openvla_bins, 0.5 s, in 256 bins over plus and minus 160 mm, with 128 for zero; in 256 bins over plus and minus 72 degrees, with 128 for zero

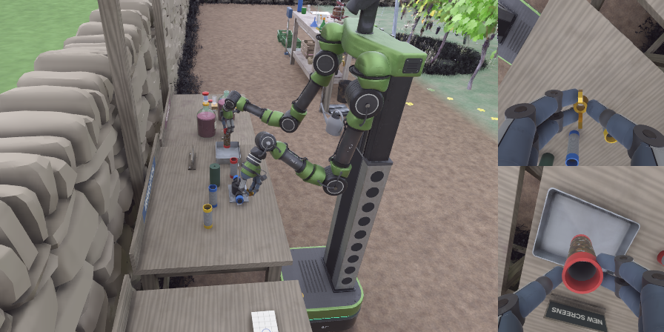R -132 -218 2136, -4 83 56, 52 49 -70, 33, tips 0 -25 145, 12 25 146, -12 25 146. L 3 111 1500, -3 83 56, -78 33 -54, 5, tips 0 14 144, 12 -9 146, -12 -8 146. Base. Camera 2016, 4 -83 -56

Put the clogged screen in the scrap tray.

127 156 146 128 128 128 37 128 128 128 128 128 128 128 128 128 128 128 128 128 128 128 0 128 128 128 128 128 128 128 128 128 128 128 128
